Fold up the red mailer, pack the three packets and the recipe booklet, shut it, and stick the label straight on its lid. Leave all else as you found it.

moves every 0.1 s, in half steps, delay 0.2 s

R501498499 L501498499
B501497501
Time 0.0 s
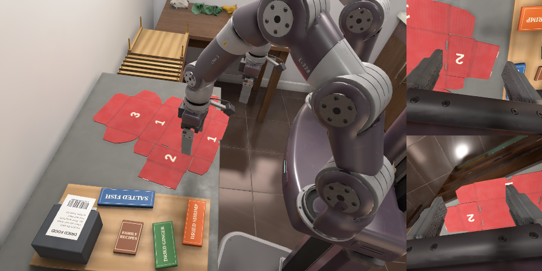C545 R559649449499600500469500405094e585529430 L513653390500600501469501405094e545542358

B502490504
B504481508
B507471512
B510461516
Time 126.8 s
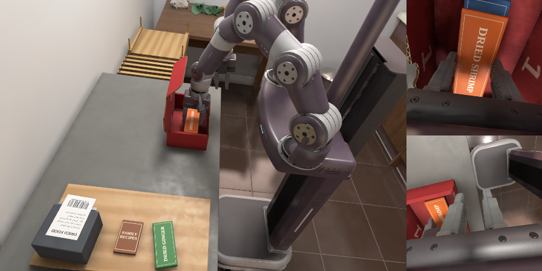C545 R540660471512599500599488494028e567542472 L514687448492600500400492506054e546571422

hold
L501500499500500500511
hold
L501496499
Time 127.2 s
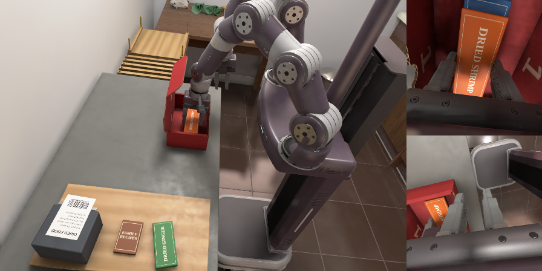C545 R540660471512599500599488494028e567542472 L514688448492600500400492506054e545572422

L504484498
L507448498
L511412496
L527400497
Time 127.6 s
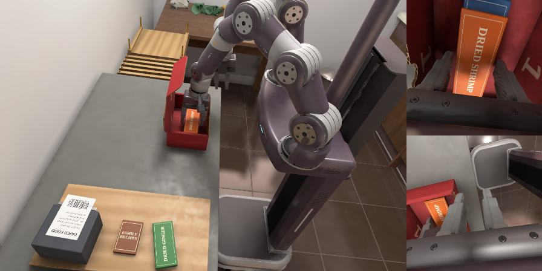C545 R540660471512599499599488494028e567542472 L514687449492600500400492506065e546571422

L536410489
L524446452499496499500
L506478412500494497500
L496494393500494497500
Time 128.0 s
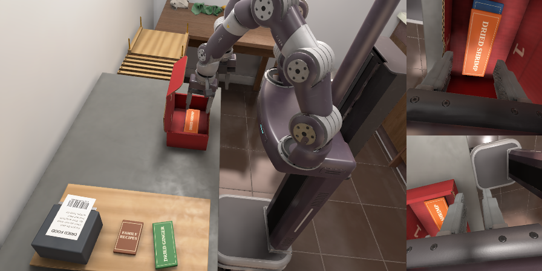C545 R540660471512599499599488494028e567542472 L518668448492600501400492506065e555558415

L495496388500492497500
L495496388500492497500
L496496390498492496500
L492496391497492497500
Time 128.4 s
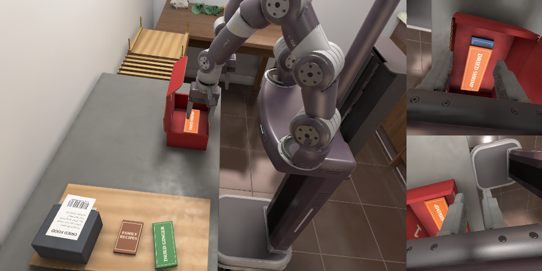C545 R540660471512599499599488494028e567542472 L518665427493600501400493501065e556552402

L488496390499494499500
L484496392499494499500
L479496394497492497504
L478496392497492497500
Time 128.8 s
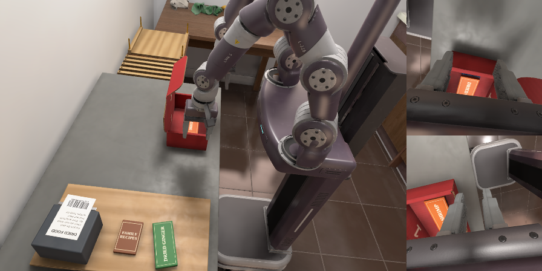C545 R540660471512599499599488494028e567542472 L516665404495600501400495496065e555549390

L478496392499492499503
L477496394499492499500
L477496394499492499500
L477496394497492497500
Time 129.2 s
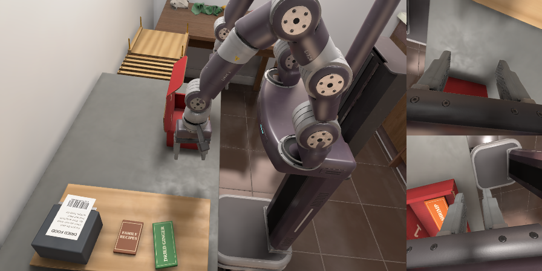C545 R540660471512599499599488494028e567542472 L511664381497600501401497490071e552550379

L478496392497494497504
L478496392499494499500
L477496394499492499503
L477496394
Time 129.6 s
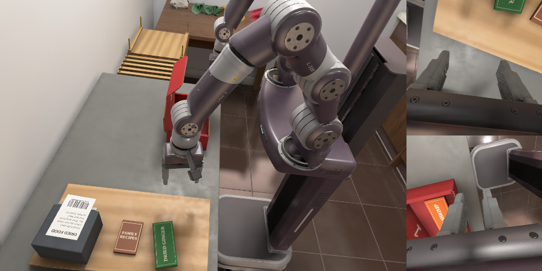C545 R540660471512599499599488494028e567542472 L505664358499600501401499485075e549552368

L478502395497498500500
L482528412497498500500
L486552434
L492540464
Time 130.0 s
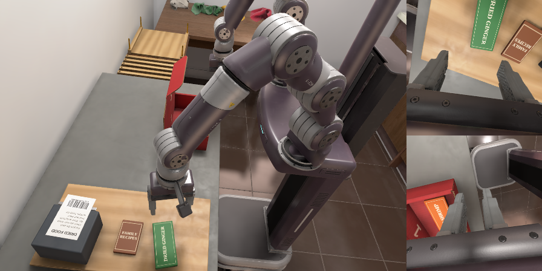C545 R540660471512599500599488494028e567542472 L500664335500600501402500482078e545557356

L498514487
L503500500
hold
hold
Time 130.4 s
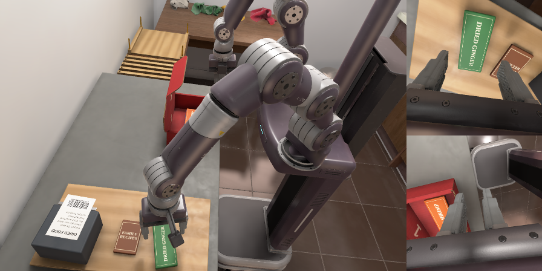C545 R540660470512599500599488494028e567542472 L498671326501600500402501481078e541564349

hold
L501526501
L503554500
L501564499
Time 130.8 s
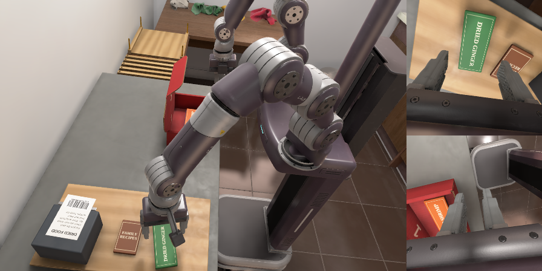C545 R540660470512599500599488494028e567542472 L498671326500600500402500481078e541564350

L501560499
L503544500
L504526501499502501497
L503512503
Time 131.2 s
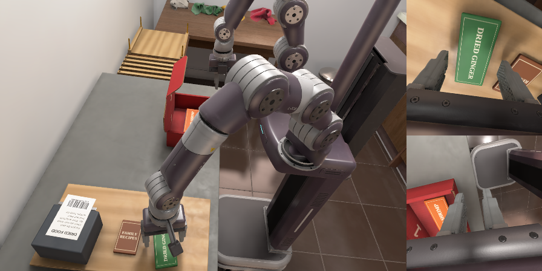C545 R540660470512599500599488494028e567542472 L498684326501600500402501481078e536572346

L503506503500500500497
L501502501
L501500501500500500497
hold
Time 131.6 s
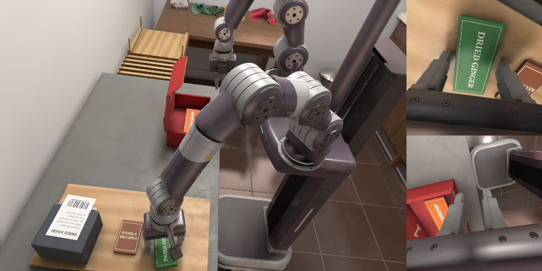C545 R540660470512599500599488494028e567542472 L498689326500600500402500481073e534575346

L501496501500500500497
hold
L501498501499500501497
hold
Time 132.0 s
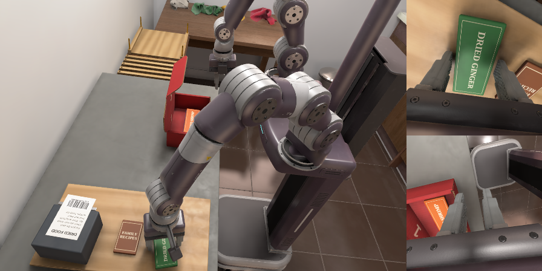C545 R540660470512599500599488494028e567542472 L498689326501600500402501481067e534575346

L503498500500500500497
hold
L501498501500500500497
hold
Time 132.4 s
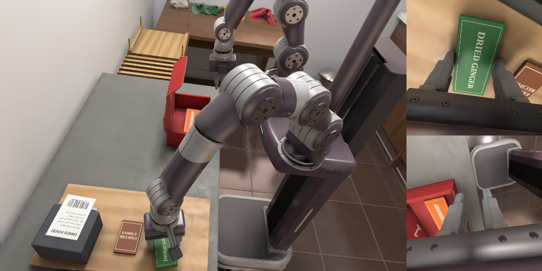C545 R540660470512599500599488494028e567542472 L498689325500600500402500481061e534575346

L501498501500500500497
hold
hold
hold
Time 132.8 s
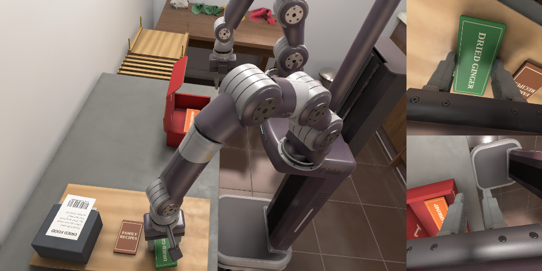C545 R540660470512599500599488494028e567542472 L498689325500600500402500481056e534575346

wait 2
L501486501
L501470501
L503450503
L503434503
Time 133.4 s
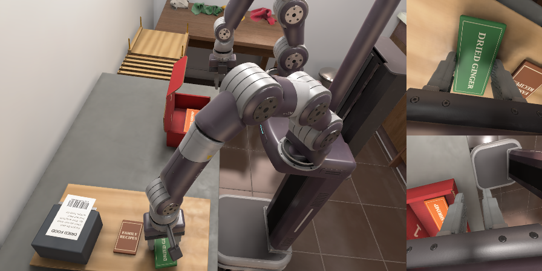C545 R540660470512599500599488494028e567542472 L498687325500600500402500481055e534574346

L501426501
L503426505
L509430529
L515440559500502500500
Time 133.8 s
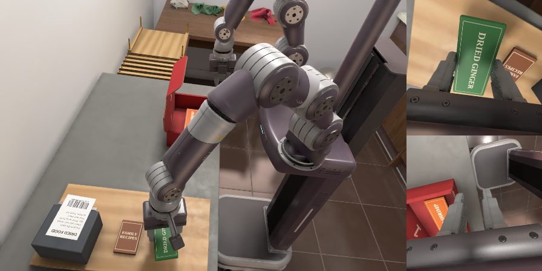C545 R540660470512599500599488494028e567542472 L498673326500600500402500481055e539566349

L521464585500506503500
L524488599500506503500
Re500500500 L528498605501506501500e512472550
L526502606501506501500
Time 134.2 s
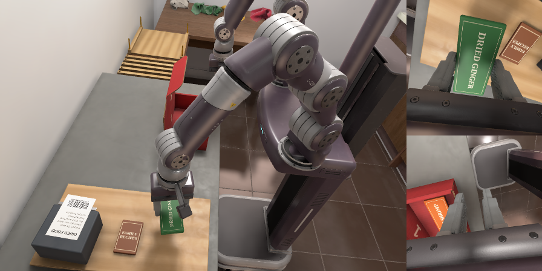C545 R540660470512599500599488494028e567542471 L501663339499600499401498484055e546556357

L526504606501508501500
L526502606501508501500
L526500606501506501500
L528502607501506501500
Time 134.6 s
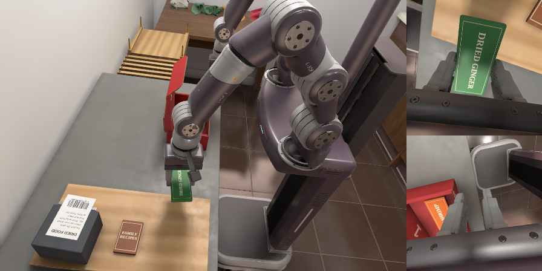C545 R540660471512599500599488494028e567542471 L506664362497600499401497489055e549551369

L526502606501506501500
L525502605503508503500
L528502605503508503500
L525502605501506501500
